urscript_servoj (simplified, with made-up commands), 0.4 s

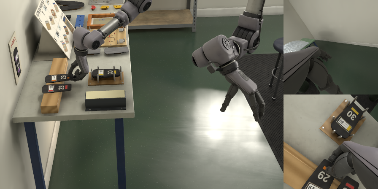R joints -1 25 70 20 -63 -140, 374 -549 45, 51 -53 -68, -47 49 -73, 4, tips 15 36 125, 21 55 126, 5 54 125, -11 40 63, -27 38 57. L joints 11 -2 94 -43 -98 96, 463 377 258, 19 7 -98, 18 -98 -4, 96, tips 15 12 123, 26 -105 124, 5 -106 125, -16 -106 122, -40 -102 103. Torso joints 666. Base. Camera 1572 876 1040, -66 -54 -52, -63 78 -1
right: servoj([-0.0171, 0.4339, 1.2166, 0.3414, -1.0944, -2.4477])
right: rq_move(245)
right: set_thumb([0.015, 0.036, 0.125])
right: set_index([0.021, 0.055, 0.126])
right: set_middle([0.005, 0.054, 0.125])
right: set_ring([-0.011, 0.040, 0.063])
right: set_little([-0.027, 0.038, 0.057])
left: servoj([0.1835, -0.0330, 1.6357, -0.7468, -1.7096, 1.6683])
left: rq_move(0)
left: set_thumb([0.015, 0.012, 0.123])
left: set_index([0.026, -0.105, 0.124])
left: set_middle([0.005, -0.106, 0.125])
left: set_ring([-0.016, -0.106, 0.122])
left: set_little([-0.040, -0.102, 0.103])
set_torso([0.666])
set_base([0.000, 0.000, 0.0000])

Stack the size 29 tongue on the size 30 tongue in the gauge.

right: servoj([-0.0518, 0.4281, 1.2616, 0.2947, -1.0681, -2.4094])
right: rq_move(255)
right: set_thumb([0.017, 0.049, 0.121])
right: set_index([0.020, 0.047, 0.123])
right: set_middle([0.005, 0.049, 0.123])
right: set_ring([-0.011, 0.040, 0.059])
right: set_little([-0.027, 0.038, 0.055])
left: servoj([0.1827, -0.0328, 1.6366, -0.7467, -1.7099, 1.6680])
